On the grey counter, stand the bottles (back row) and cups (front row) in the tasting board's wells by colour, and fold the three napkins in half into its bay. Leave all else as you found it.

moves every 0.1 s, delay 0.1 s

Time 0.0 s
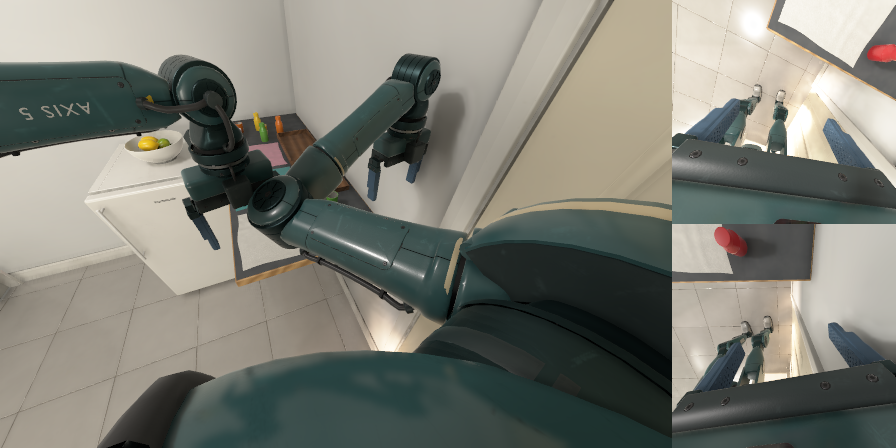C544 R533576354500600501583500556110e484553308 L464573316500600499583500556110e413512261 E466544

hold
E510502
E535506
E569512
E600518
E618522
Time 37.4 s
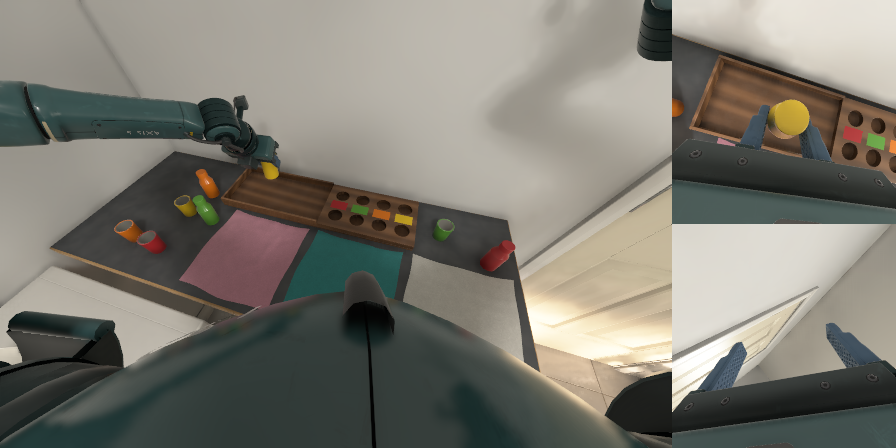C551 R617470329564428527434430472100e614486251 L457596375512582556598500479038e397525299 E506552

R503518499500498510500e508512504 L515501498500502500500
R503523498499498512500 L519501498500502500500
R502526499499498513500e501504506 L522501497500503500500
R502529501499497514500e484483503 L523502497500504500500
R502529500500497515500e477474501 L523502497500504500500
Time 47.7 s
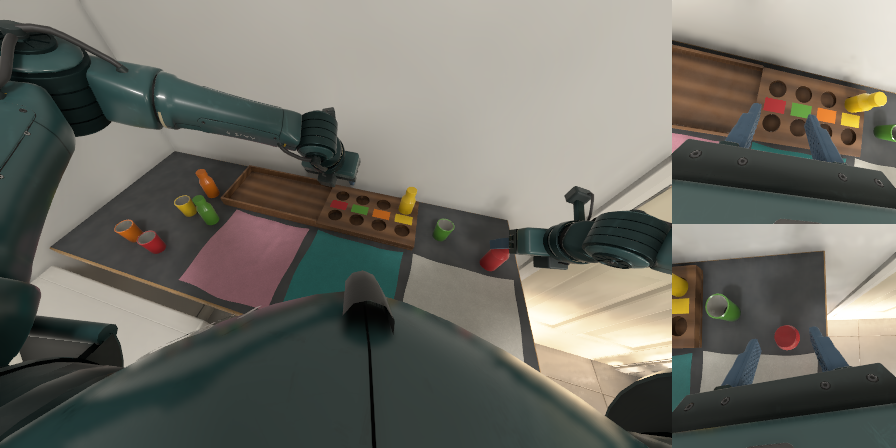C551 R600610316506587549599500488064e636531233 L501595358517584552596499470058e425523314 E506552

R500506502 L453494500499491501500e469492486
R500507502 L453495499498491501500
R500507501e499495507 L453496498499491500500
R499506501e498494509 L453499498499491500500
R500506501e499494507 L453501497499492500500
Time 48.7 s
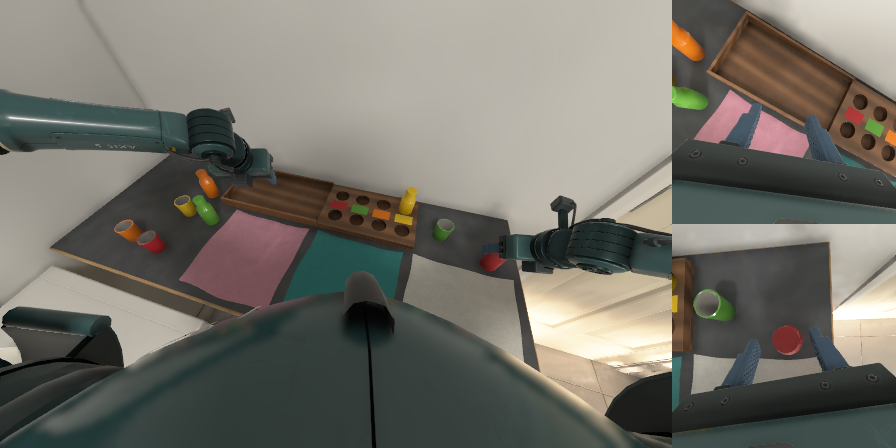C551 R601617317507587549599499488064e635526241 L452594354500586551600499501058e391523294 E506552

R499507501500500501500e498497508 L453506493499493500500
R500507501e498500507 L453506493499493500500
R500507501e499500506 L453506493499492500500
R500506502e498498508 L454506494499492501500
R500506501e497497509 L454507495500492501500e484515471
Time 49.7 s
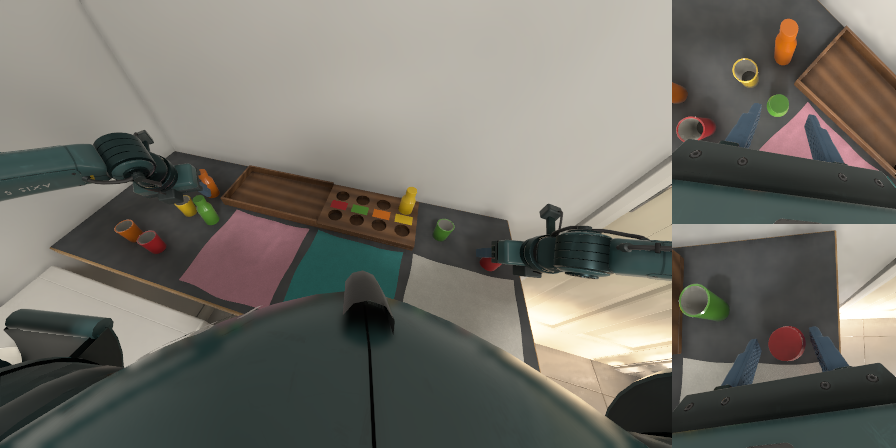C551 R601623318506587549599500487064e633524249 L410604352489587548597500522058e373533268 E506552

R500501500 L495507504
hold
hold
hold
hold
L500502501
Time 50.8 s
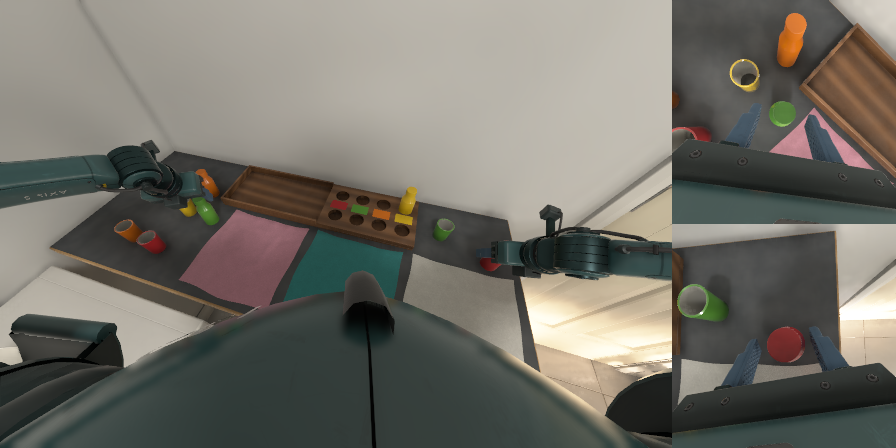C551 R601624318506586550599500487064e633524250 L408611354489587549597500522058e374534271 E506552

R502500499 L500521503e503508508
L500521503
R501500500 L500518503
R501500500 L499514503
L499511502
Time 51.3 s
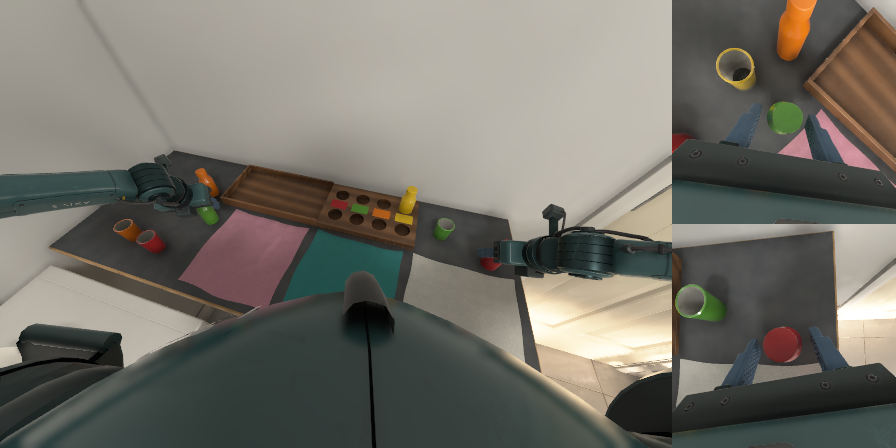C551 R602623318506586550599500487064e633524248 L408621356489587549598500522058e376536275 E506552

R501500500 L499508501
hold
hold
L500500501
hold
R500500500500500500496 L500500500500501500496
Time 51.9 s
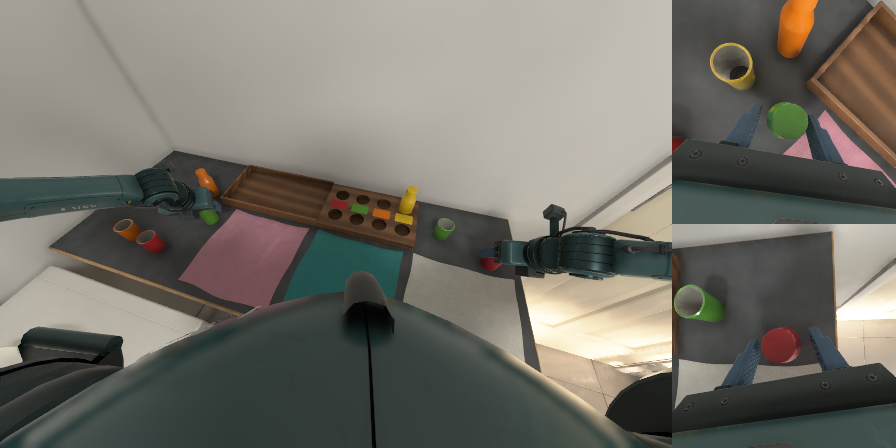C551 R602623318506586550599500487064e633524248 L408624356489587549598500522058e377537276 E506552

hold
L500500500500500500496
R500500500500500500496
L500500500500500500496
R500500500500500500496
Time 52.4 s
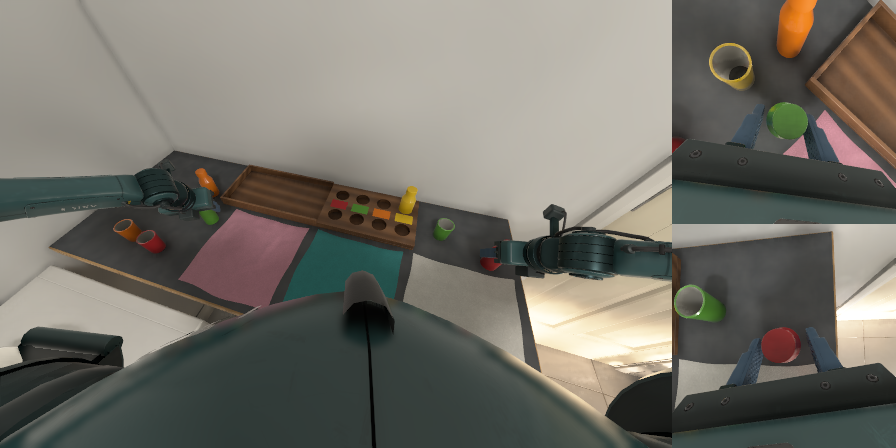C551 R602623318506586550599500487056e633524248 L408624356489587549598500522046e377537276 E506552

L500500500500500500496
R500500500500500500496
L500500500500500500496
R500500500500500500496
L500500500500500500496
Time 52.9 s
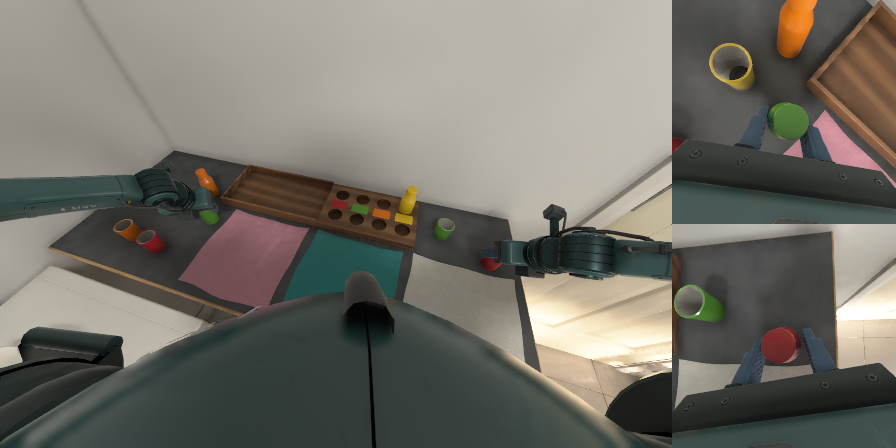C551 R602623318506586550599500487044e633524248 L408624356490587549598500522039e377537276 E506552

R500500500500500500496
hold
R500500500500500500496 L500500500500500500506
hold
hold
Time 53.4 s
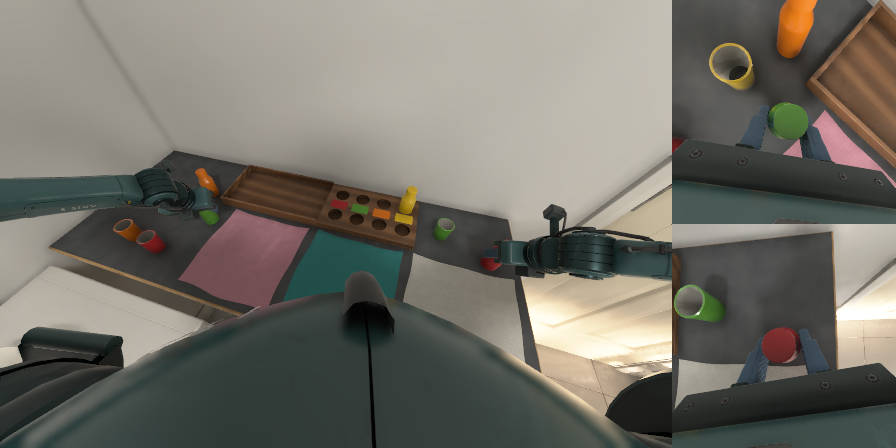C551 R602623318506586550599500487038e633524248 L408624356489587549598500522038e377537276 E506552

hold
R500500500500500500496
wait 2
R500499500 L500494500
R500497500 L500487500
R500495500 L500478500
R500494499 L501472499
R500493499 L505464500
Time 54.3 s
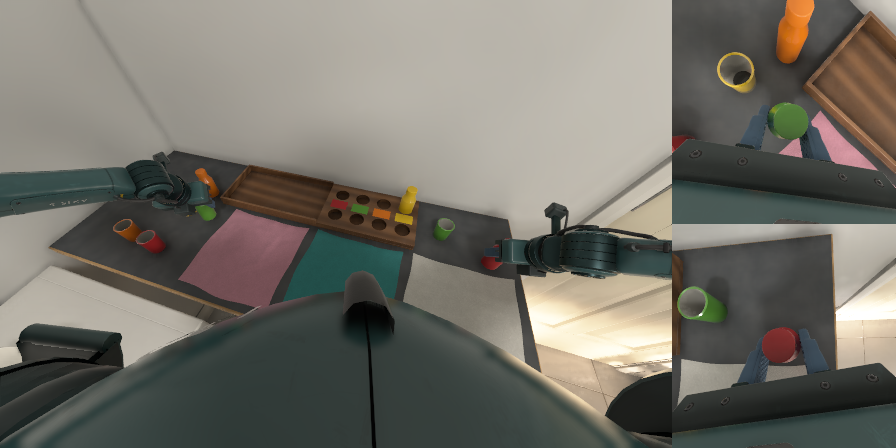C552 R602622318506586550599500487038e633523248 L408617356489586549598500522038e376536274 E506552

R500491500 L511461501
R500490500 L523469503500503501500
R500490499 L534481505500505501500
R500491500e499491499 L543491507500507500500
R500491500e499490499 L545497507500506500500
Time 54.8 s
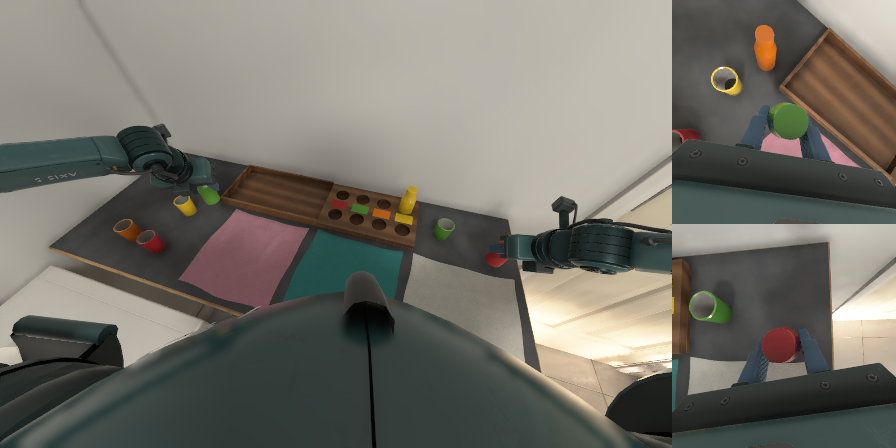C551 R602617318506586550599500487038e633521245 L419603358491586550599500517038e376533275 E506552

R500490500e499493497 L546500507500506500500
R500491498e500496494 L545501506500507500500
R499490498e500495494 L545499507500507499500
R499490498e499495496 L545499507500506499500
R499491499e500495495 L545500506500506500500
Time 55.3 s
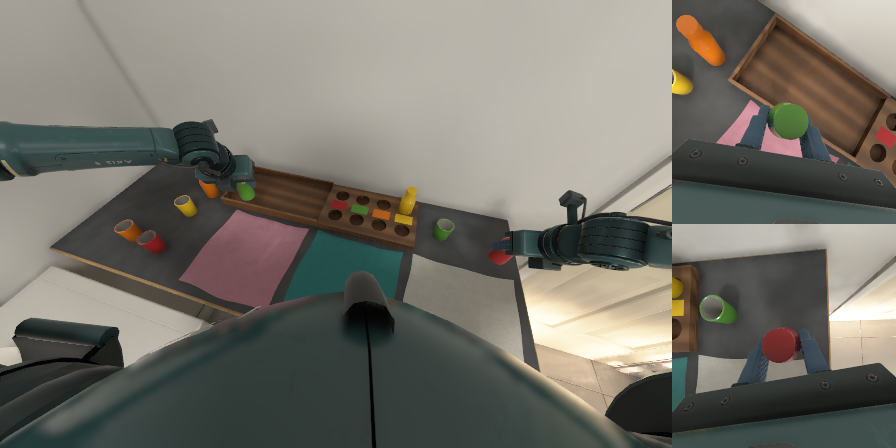C551 R602613317506586550599501487038e633518243 L442603361497587550600500505038e386531290 E506552

R499491498e499495496 L545500506500506500500
R499491497e499495495 L545499506500506500500
R499491497e499495495 L545498507501506500500
R499491497e499495495 L545499506501507500500
R499491497e499495495 L545500506500507500500
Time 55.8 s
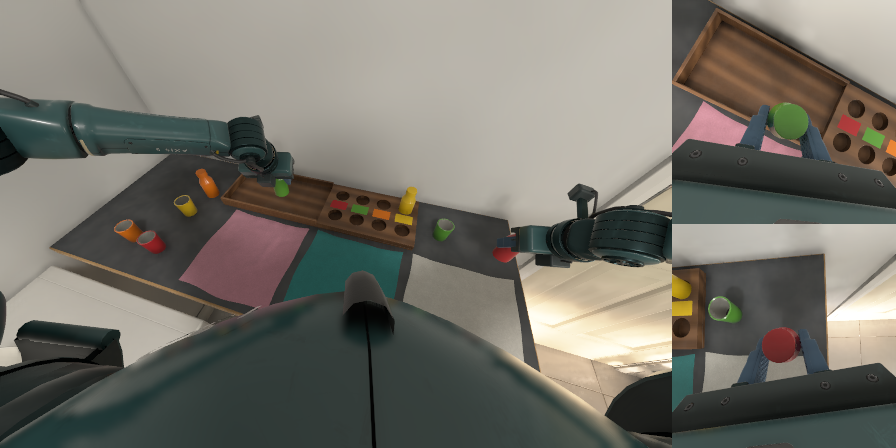C551 R601608316506586550599500487038e633515241 L466603365502586550600500494038e401530303 E506552

R498491497e499495495 L545500506500506500500
R498491497e499494495 L545499507500506500500
R499491498e498493497 L545499507500506500500
R499491497499500499500e498493497 L545499506500506499500
R498491497e498494497 L545499505500506499500
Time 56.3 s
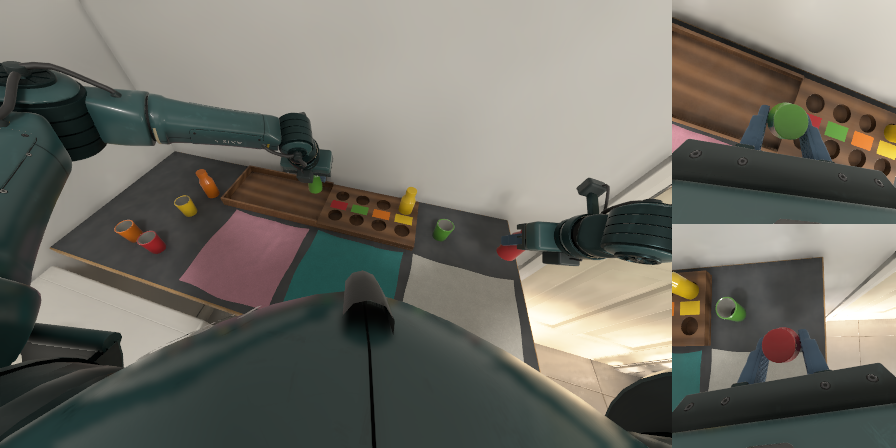C551 R600604315506586550599500487038e632512238 L490603368508587549599501483038e418531312 E506552

R498491497500500500500e498493496 L544499506500506500500
R499491498 L544500506501507500500
R498491497 L544503506501507500500
R498491497 L540513505500505500500
R498491497 L534522505500503500500
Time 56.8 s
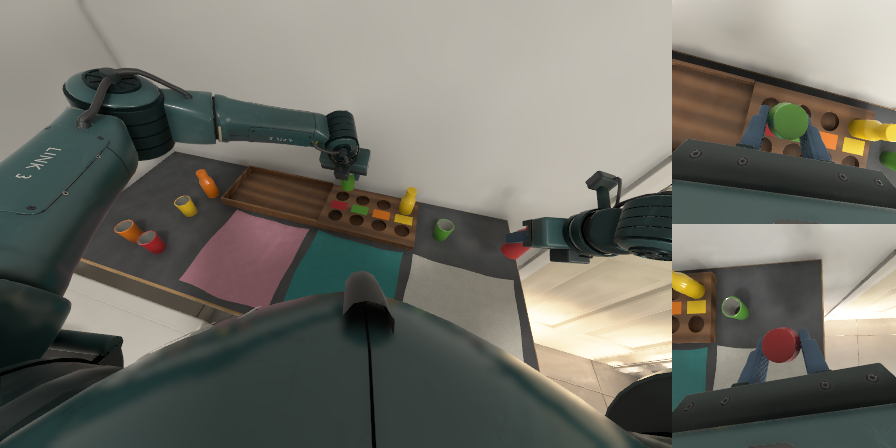C551 R599599313506587550599500487038e631509236 L513604371514586548596500472038e437534317 E506552

R499492498 L524527503
R499493498 L516526503
R499495499 L509521502
R499497499 L506515501
L504508500
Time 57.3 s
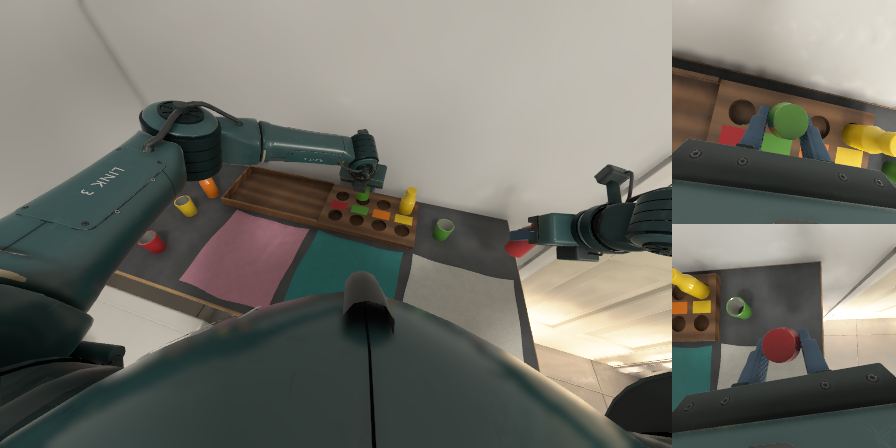C551 R599596312506587550599500487038e630505234 L523617373515587548595500470038e451542317 E506552

R500499499
hold
R500499500
hold
L499501499
L498502498
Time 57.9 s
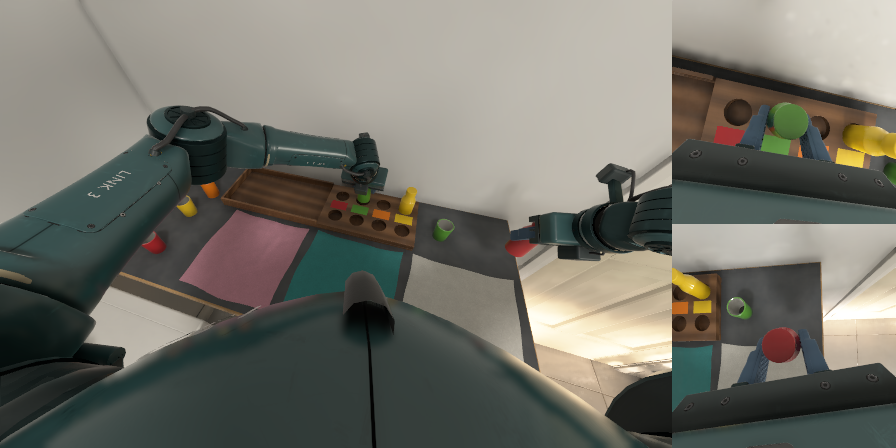C552 R599595312506587550599500487038e630505234 L524618373515586548595500470038e452544316 E506552

L498503499
L499502500
L500503500
L500504499
L500505500
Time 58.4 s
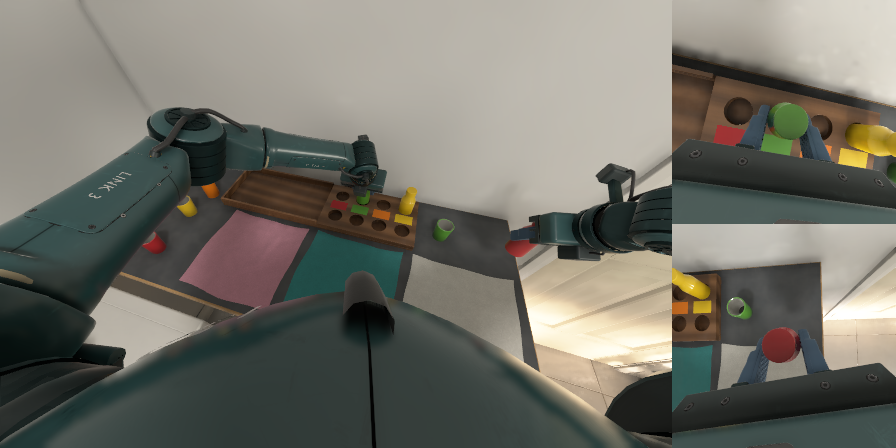C551 R599595312506587550599500487038e630505234 L523620372515586548596500470038e452544316 E506552

L500504500
L500504500
L500504500
L500504500
L500503500
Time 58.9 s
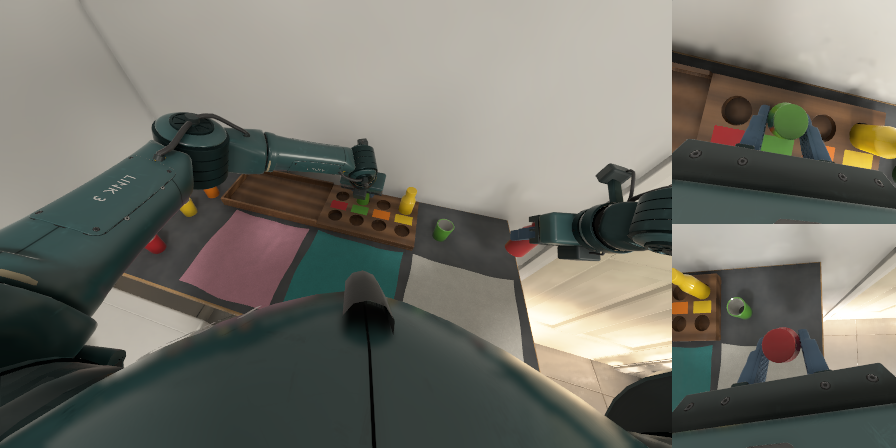C551 R599595312506587550599500487038e630505234 L523622372515587548595500470038e452546316 E506552

L500502500
L500502500
L500503500
L500503500
L500500500
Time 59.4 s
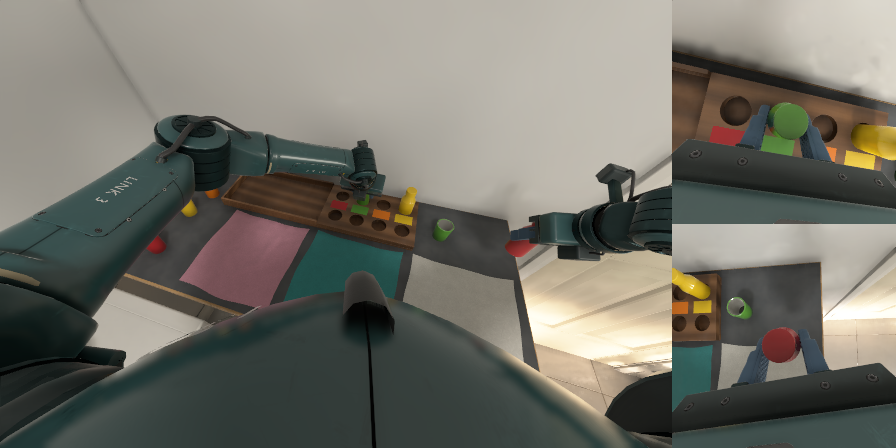C551 R599595312506586550599500487038e630505234 L523623373515586548596500470038e453547316 E506552

hold
hold
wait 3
L500500500500500500520
hold
hold
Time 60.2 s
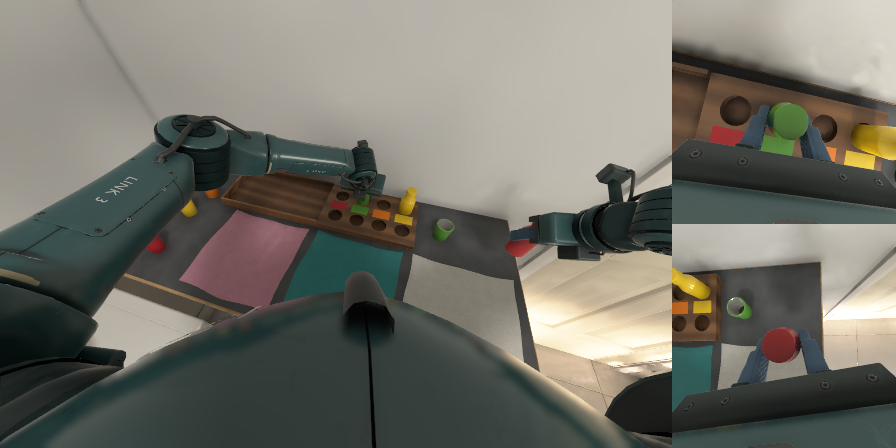C551 R599595312506587550599500487038e630505234 L523623373515586548595500470038e453547316 E506552

hold
hold
hold
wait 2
Re502504498
Re508518491
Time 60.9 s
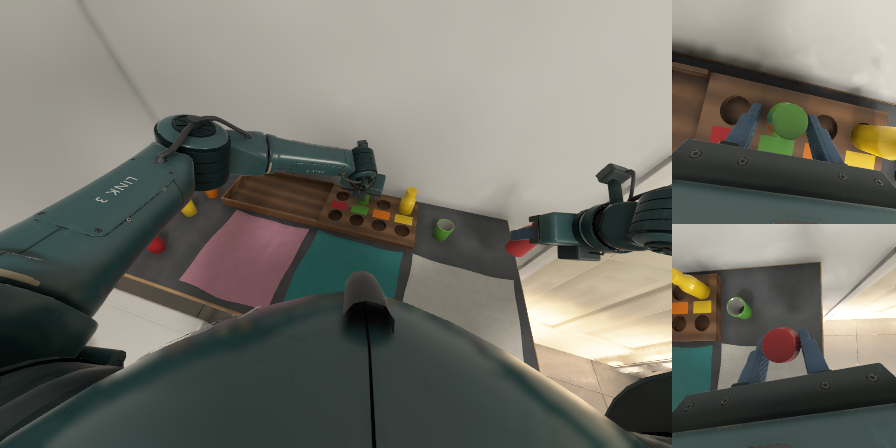C551 R599595312506587550599500487038e630505234 L523623373515586548596500470058e453547316 E506552

R501499500e512531486
Re513539484
R501500499500501500500e511541486
R501500499e508540487
Re505534490
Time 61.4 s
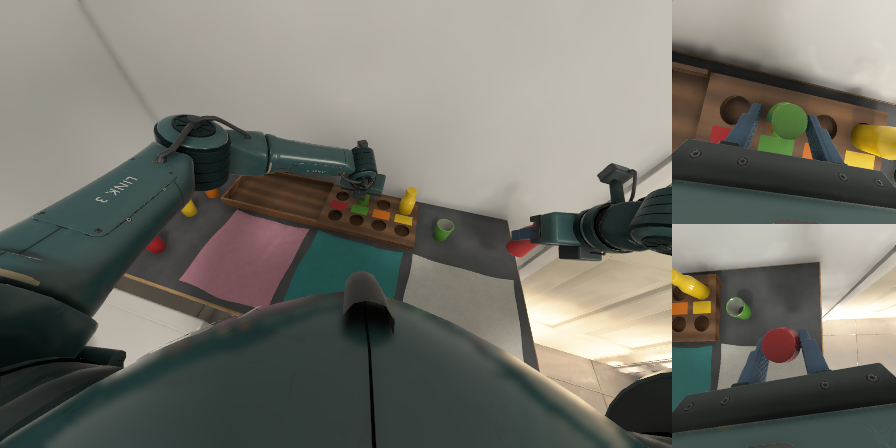C551 R599595312506587550599500487038e635520227 L523623373515586548595500470058e452547316 E506552

Re503526493
Re502519495
hold
Re501507498
hold
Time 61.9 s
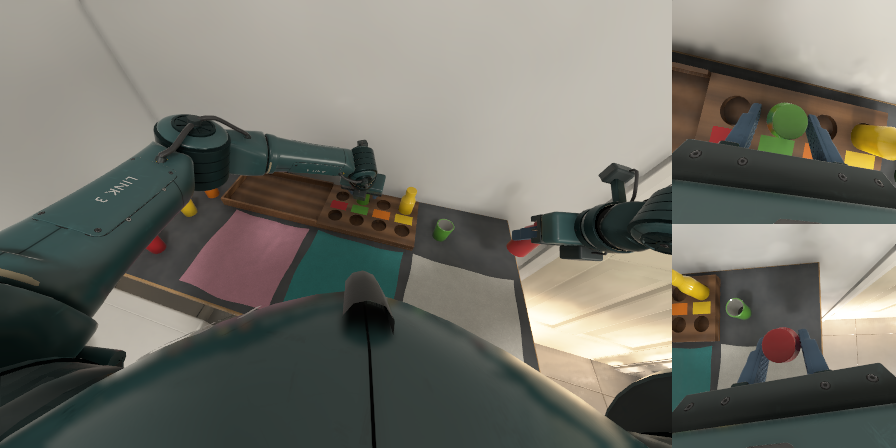C551 R599595312506587550599500487038e637532224 L523623373515586548596500470058e452546316 E506552

R500500500e501506499
Re501505499
hold
hold
hold
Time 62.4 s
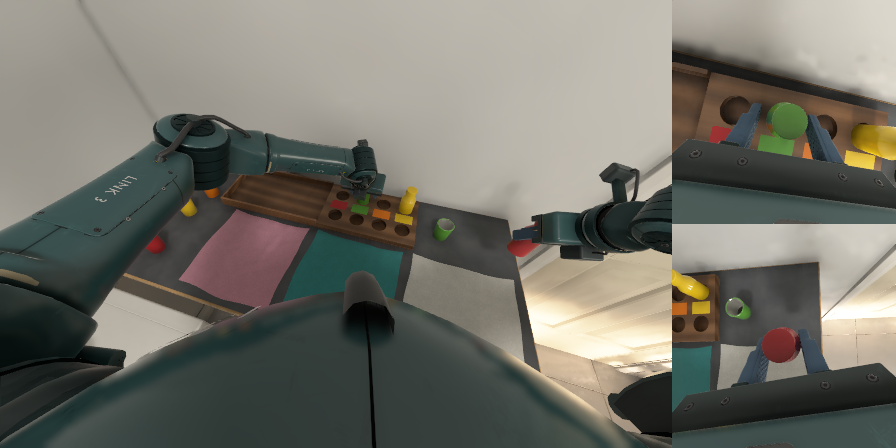C551 R599595312506587550599500487038e637534223 L523622373515586548595500470058e452546316 E506552

Re501501500
hold
Re501501500
Re501501500
hold
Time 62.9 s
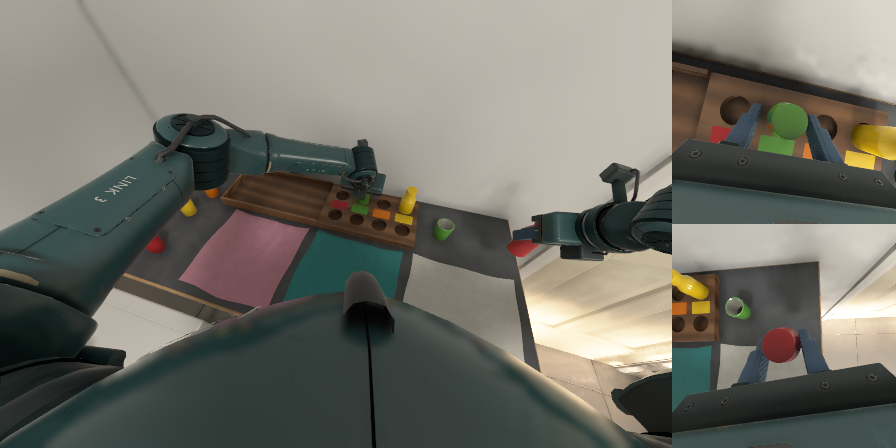C551 R599595312506587550599500487038e637535223 L523622373515586548595500470058e452546316 E506552

hold
hold
R495499502 L500494498
R489499504 L499487496
R482499508 L498479495
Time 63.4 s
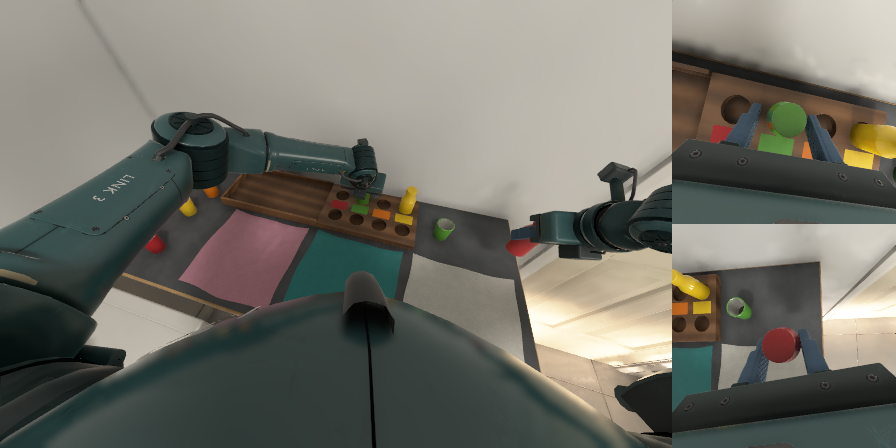C551 R597595313506587550599500487038e637536224 L523621372515586548596500470058e452546316 E506552

R477499510 L497474493
R470499513500499500500 L493467491
R465499515 L487464490
R461499516500498500500 L476468493500497500500
R461499517 L465477496499494500500
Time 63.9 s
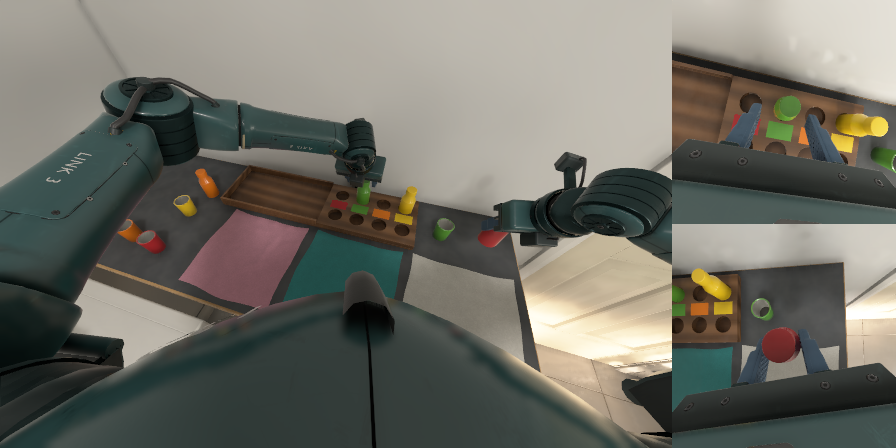C551 R583594319505587550599500489038e634555238 L519605368515586548596500471058e445536317 E506552

R461499517500499500500 L458487498499493500500
R461499516500499501500 L455494500500493500500
R461499516 L453497501500493500500
R462499517500498500500 L453497502500494500500
R462499517 L454496502500494500500
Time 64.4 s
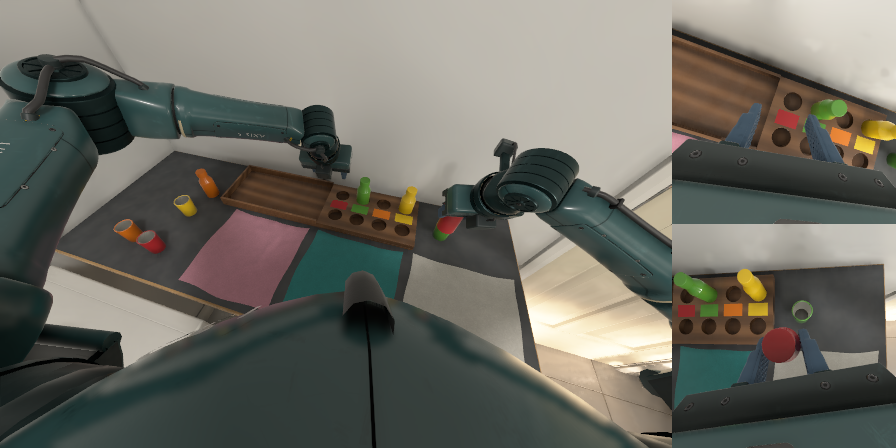C551 R562594328504587550600500492038e621571260 L496599368509586550599500483058e427530315 E506552

R462500517500498500500 L454496501500493500500
R462501518 L454496501499493500500
R463502518 L454496501499493500500
R463503519 L454497502500493501500
R463503520500501501500 L454498502500494501500
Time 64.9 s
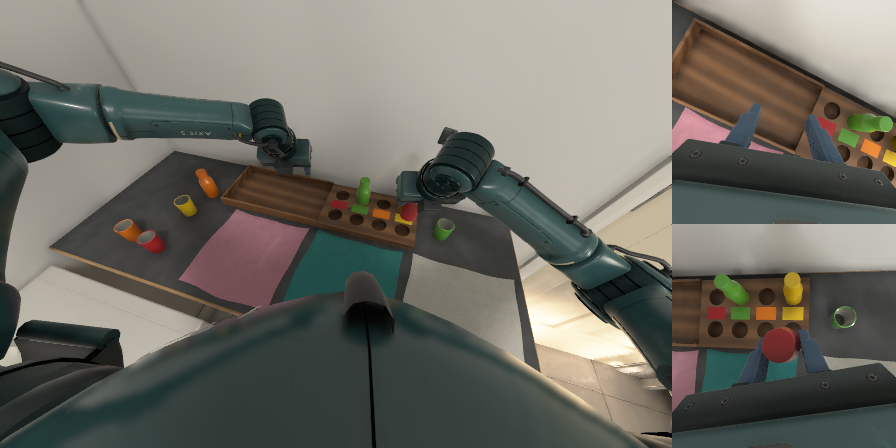C551 R542594337503587550600500494038e604577277 L472597368503587550600499495058e409529308 E506552

R464504520e468498523 L454499503500494500500e474497482
R464505520 L454500503500493500500
R464505520 L454501505500494500500
R464504520500501500500 L454502507500494500500
R464504520 L454503507500494500500
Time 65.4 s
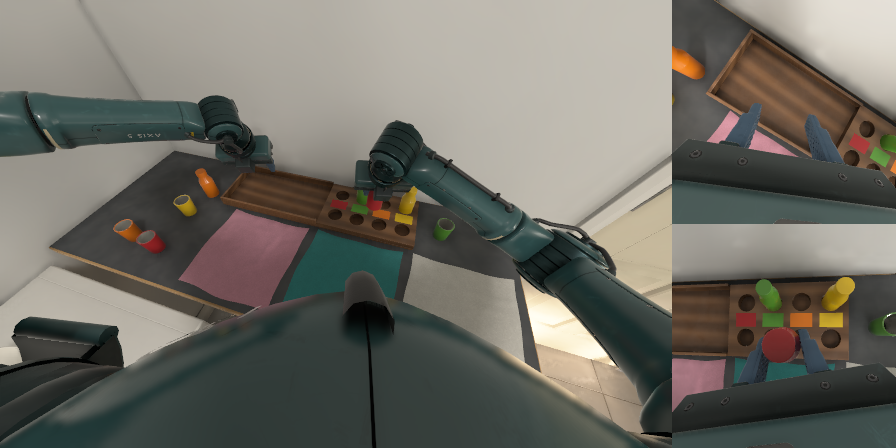C551 R523597348504587550600500493038e586576289 L448597370497587550600500506058e395528298 E506552

R464505521 L455504507500494500500
R467506523501501501500 L455504507500494500500
R471508526 L455504507500494500500
R479511531 L455504508500494500500
R488513535 L455504508500494500500e492499490
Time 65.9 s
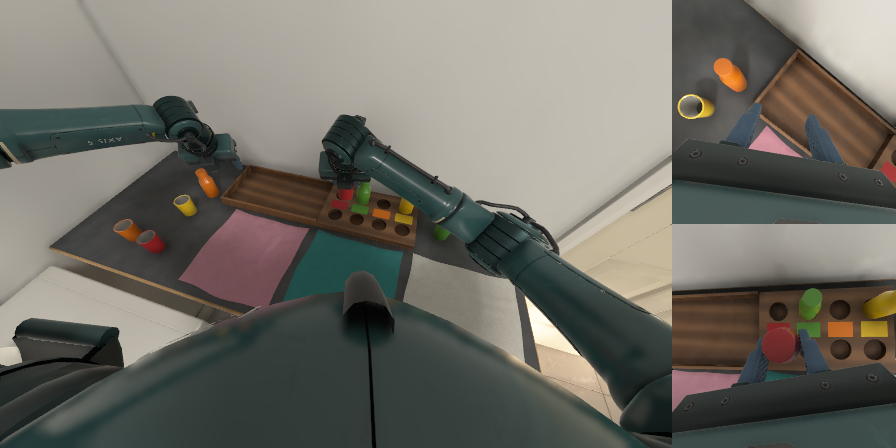C551 R506600361505587550600500491038e567574295 L425599374492587549599500517058e386531290 E506552

R497515538 L456505508500493500500e493500491
R503517536 L457506509500494500500
R504520526 L465510510500496500500
R503522516500500500500 L473513512
R501520507 L483512511
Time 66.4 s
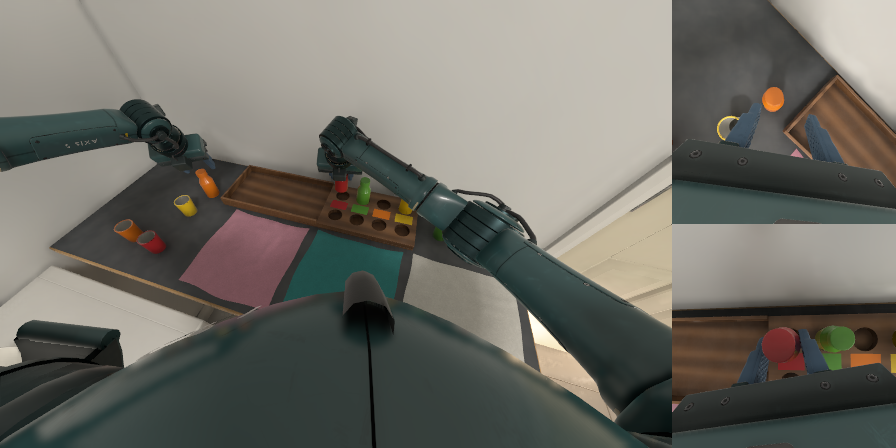C551 R505610377505586550600500490038e557570298 L404603379488587548597499526058e383533286 E506552

R501516502 L488509508
R501508500 L494505504
R501503499
hold
hold
hold
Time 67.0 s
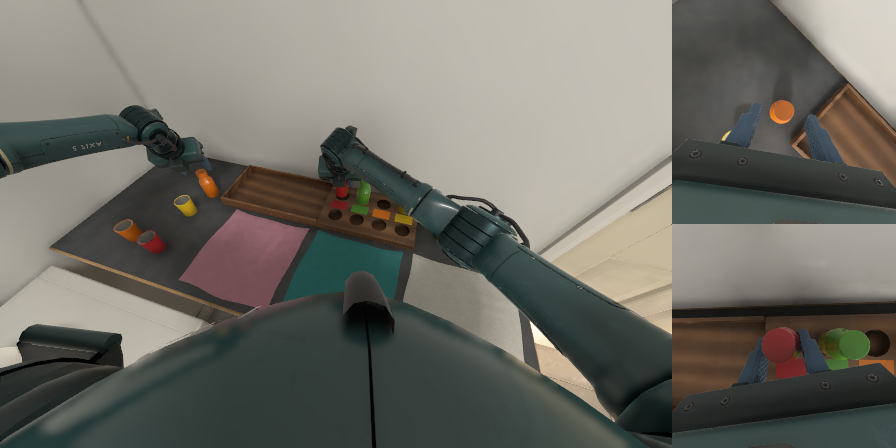C551 R506615378505586550600500490038e556571297 L399607382488587548597500526058e384535288 E506552

R502501500
R504502500
R504502500
R502501500
R500502500
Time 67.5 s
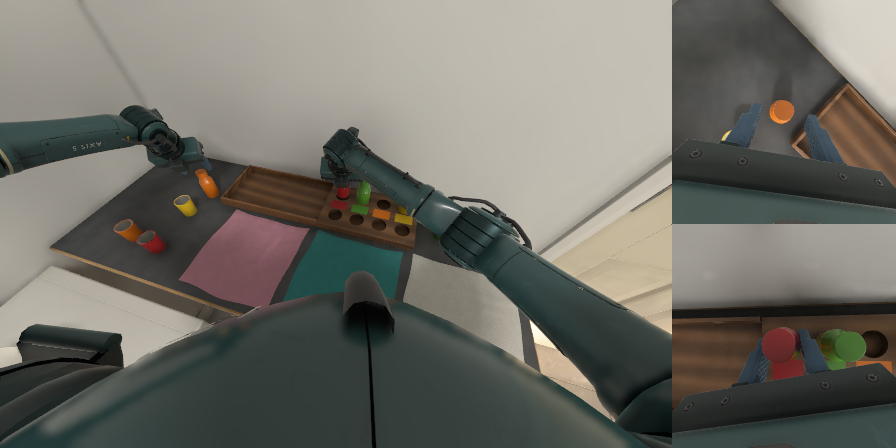C551 R507616378505586550600500490038e557572297 L399607382487587548597500526058e384535287 E506552

R499504500
R499505500
R500504499
R500504499
R500505500
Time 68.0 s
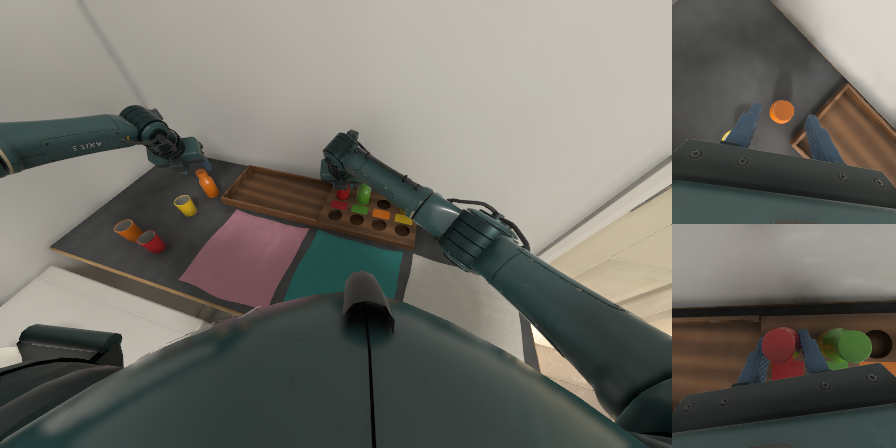C551 R507618378505586550600500490038e556573296 L399606382487587548597500526058e384535288 E506552

R500505500
R500505500
R500504500
R500504500
R500504500
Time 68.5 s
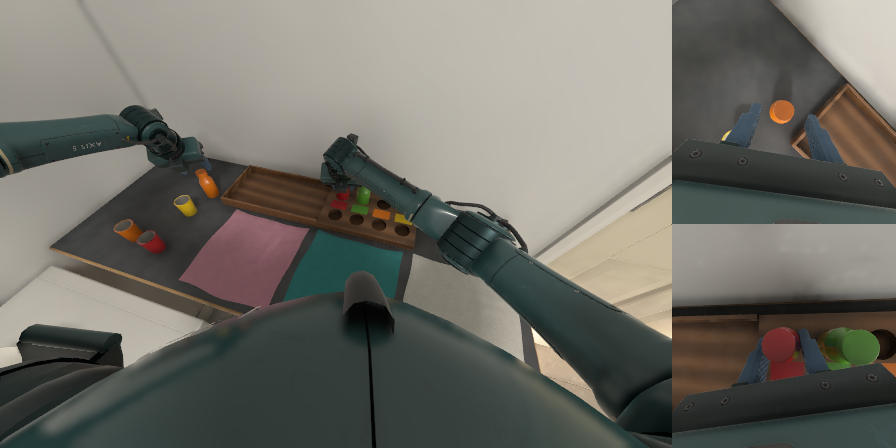C551 R507620378505586550600500490038e556573296 L399606382487587548597500526058e384535287 E506552

R500504500
R500503500
R500500500
hold
hold
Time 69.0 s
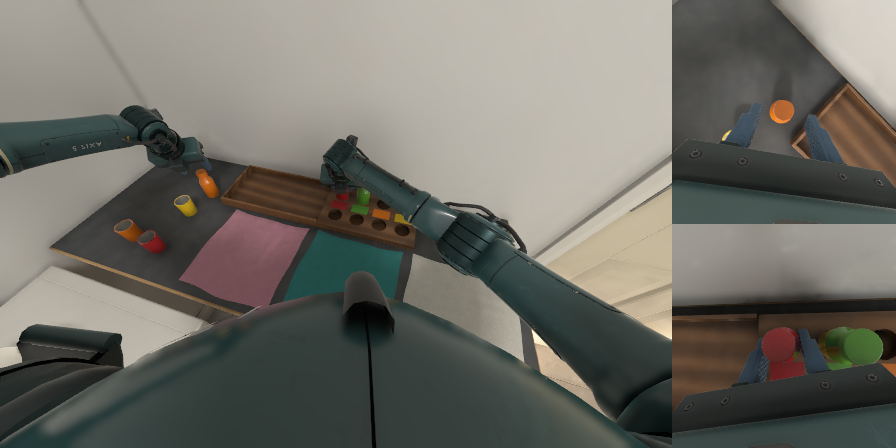C551 R507621378505586550600500490038e556574296 L399607382487587548597500526058e384535288 E506552

hold
hold
hold
R501500500500500500520
hold
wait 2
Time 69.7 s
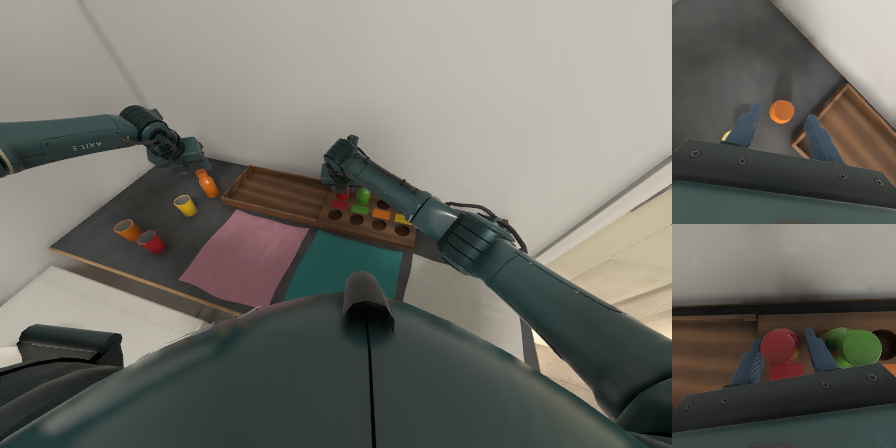C551 R507621378505586550600500490055e556574296 L399606382487587548597500526058e384535288 E506552

hold
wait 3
R499495498 L500501500
R499489496 L500502500
R498481494 L500503501
R498476493 L500504501
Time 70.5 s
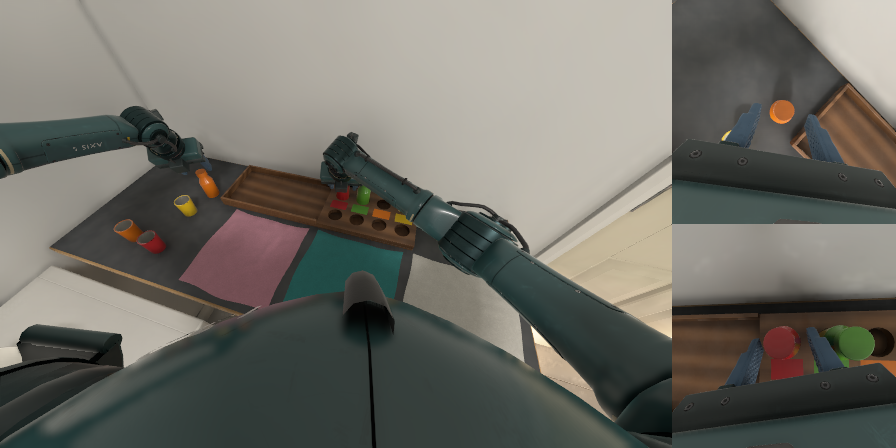C551 R507618377505586550600500490058e557574296 L399607382487587548597500526058e384535288 E506552

R498469491 L500505501
R499465488 L500506501
R501464484 L500507501
R505467481 L500507501
R512477476499501500500 L499506501
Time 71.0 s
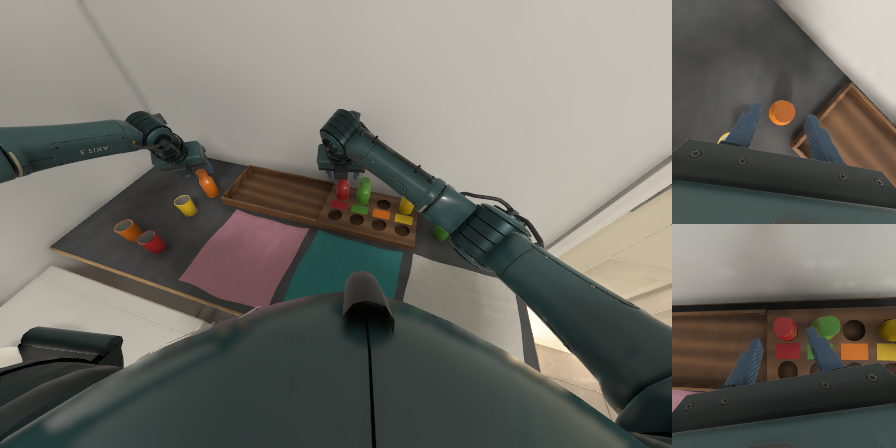C551 R506601370505586550600500491058e560571297 L399610382488587548597500526058e385536289 E506552

R519487471498501500500e526505495 L500506501
R523495468498501500500e529508492 L500507501
R525498468498501500500 L501507501
R526500468498502500500 L500506501
R527501470498502500500 L499506502
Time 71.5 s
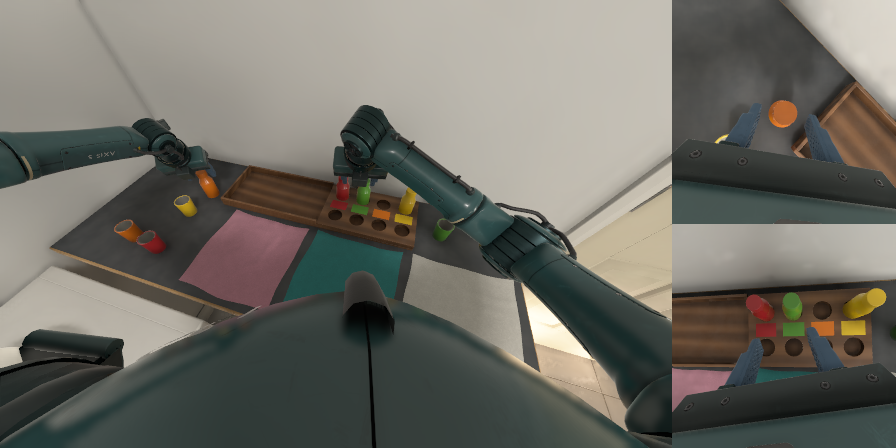C551 R517596355505588548599500489058e573574294 L399614383488587548597500526058e386537290 E506552

R530501473498502500500 L499506502
R534502477498502500500 L500507501
R537502482498502500500 L500507501
R538502487498502500500 L500506501
R539502490498502500500e532498483 L500506501
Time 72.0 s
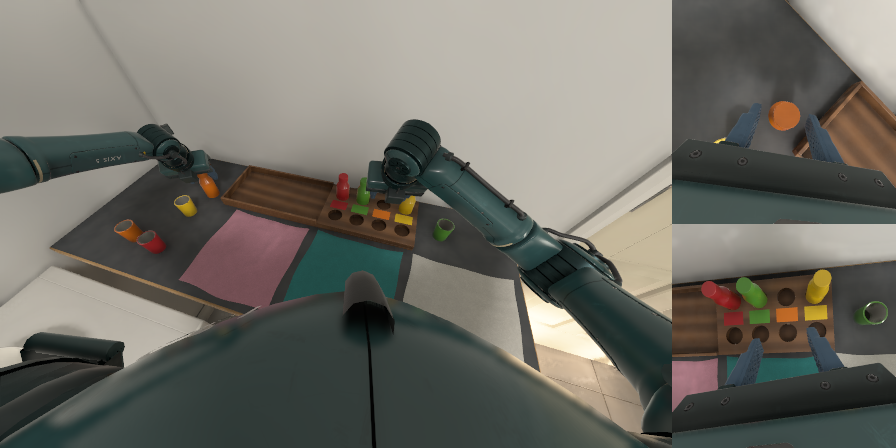C551 R534596343506589545599500486058e588579286 L399617384487587548597500526058e387539291 E506552

R540503492499503500500 L500506501
R540503493499503500500 L500507501
R540502494498502500500 L500507501
R540502494498502500500 L499507501
R540503493499502500500 L499506501
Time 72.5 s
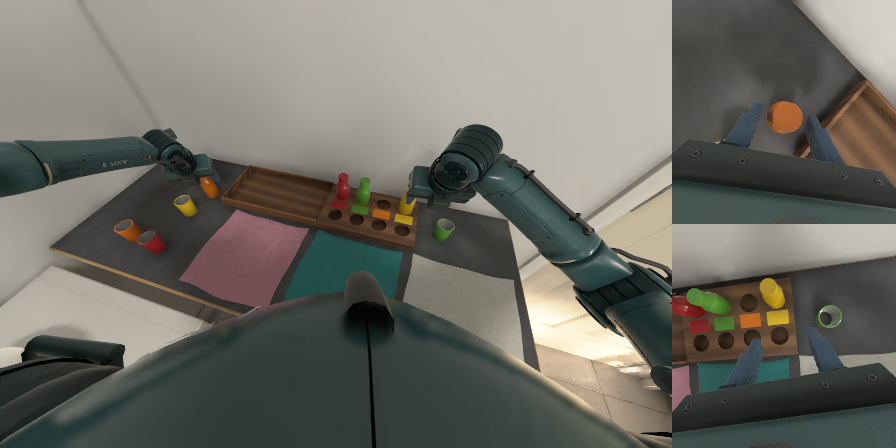C551 R555597339508590542598500482058e604578275 L399620384488587548597500526058e388540292 E506552

R539506494499502499500 L500506501
R537509497499502499500 L500506501
R529515501 L500506501
R520518504 L500505501
R512517504 L500503501
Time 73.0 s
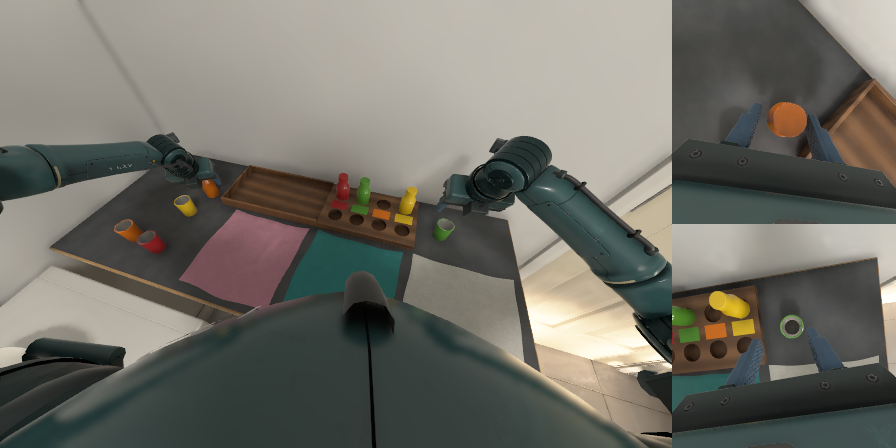C551 R572602337509591541598500479058e616576263 L399624385488587548597500526058e389542293 E506552

R508513503 L500502500
R503507502 L500501500
hold
hold
R500500500
L500500500500500500496
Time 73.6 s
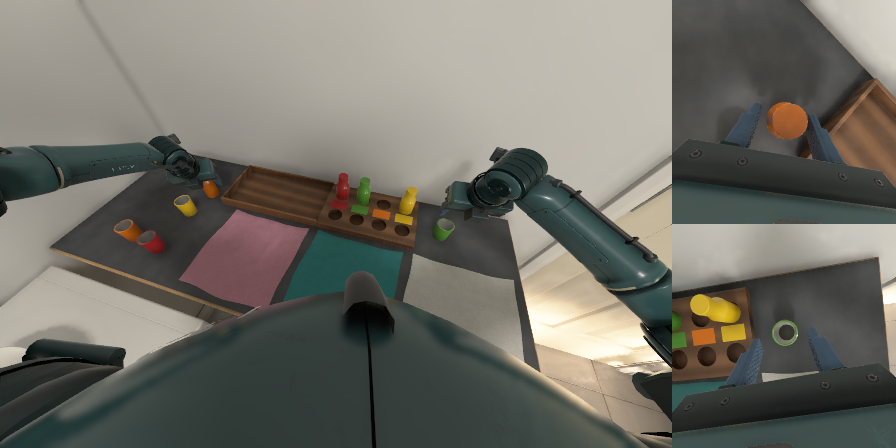C551 R575607338509591541598500479058e617577261 L399624385488587548597500526058e390542293 E506552

hold
L500500500500500500496
hold
L500500500500500500496
hold
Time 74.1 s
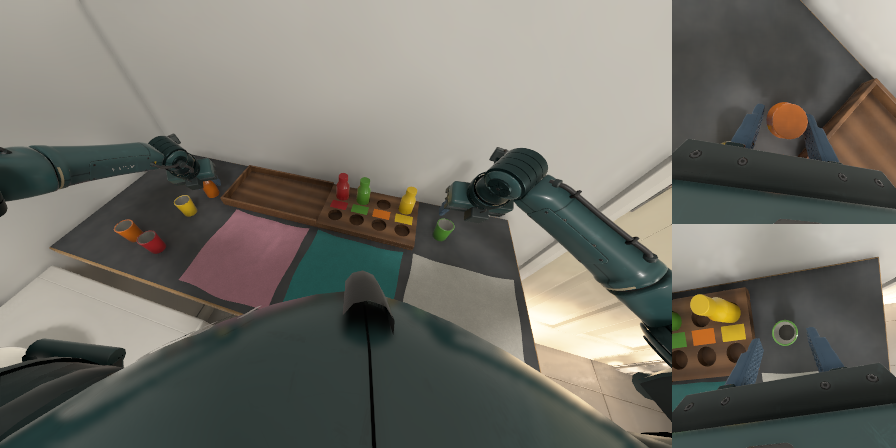C551 R575607338509591541598500479058e617577261 L399624385488587548597500526050e390542293 E506552

L500500500500500500496
hold
L500500500500500500496
hold
L500500500500500500496
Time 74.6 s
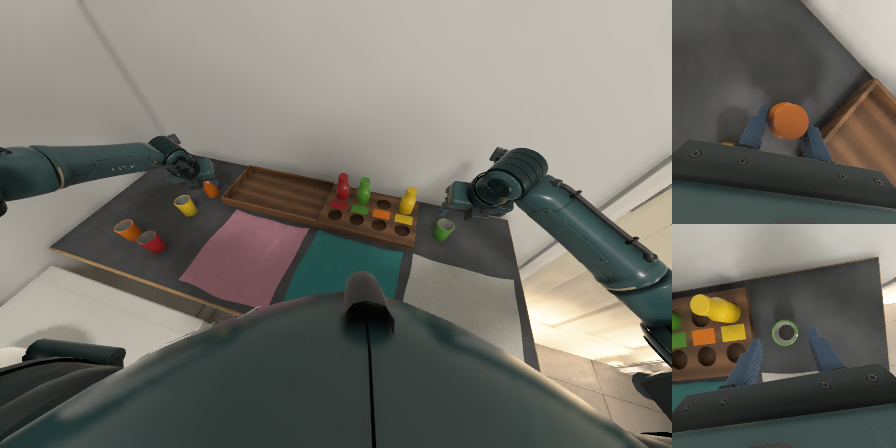C551 R575607338509591541598500479058e617577261 L399624385487587548597500526039e390542293 E506552

hold
hold
L500500500500500500506
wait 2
R500501500500500500506 L500495500
L500488500
R500502501 L500480500
R500502501 L500474499
